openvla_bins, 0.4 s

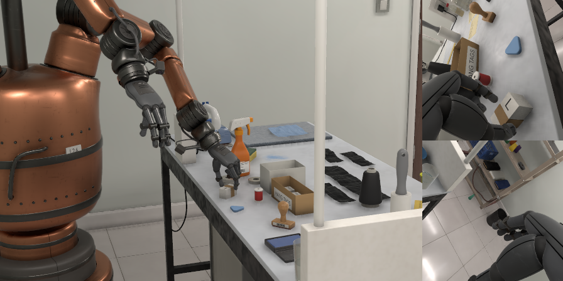R -116 -8 1425, 3 97 26, 53 20 -83, 81, tips 13 -10 103, 18 89 104, 3 90 105, -11 90 102. L 48 123 1958, 13 92 37, -78 -14 61, 22, tips 12 -15 104, 13 -64 105, 5 -37 62, -8 -34 55. Camera 656, -3 -97 -26

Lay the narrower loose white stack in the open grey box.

128 128 128 128 128 128 255 128 128 128 128 128 128 128 128 128 128 128 128 128 139 131 128 128 128 73 128 128 128 128 128 128 128 128 128 128 128 128
